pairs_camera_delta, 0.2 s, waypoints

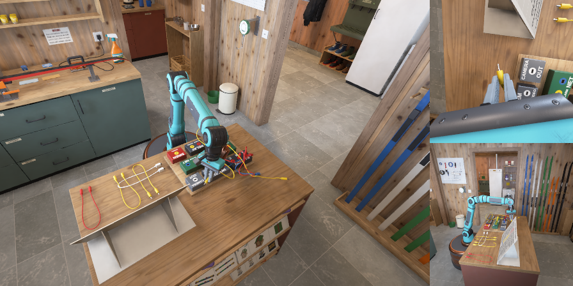R -30 159 1035, -14 83 54, -82 -41 40, 12. Base. Camera 979, 4 -74 -67

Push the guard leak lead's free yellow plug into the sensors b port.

position x=+18 y=-120 z=+78 rotation rx=+17.3 ry=+17.8 rz=-3.8 grip=-12 | base forward=+0 left=+0 turn_left=+0.0
